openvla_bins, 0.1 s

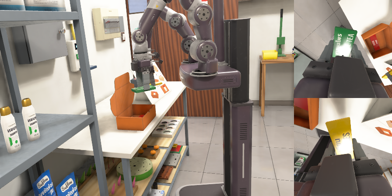R 34 -95 1769, 21 95 22, -21 -18 96, 54. L -16 -55 1235, 9 96 26, -44 -19 88, 56. Base. Camera 1339, -9 -96 -27

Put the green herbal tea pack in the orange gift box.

127 137 111 125 106 121 120 128 128 128 128 128 128 125 128 128 128
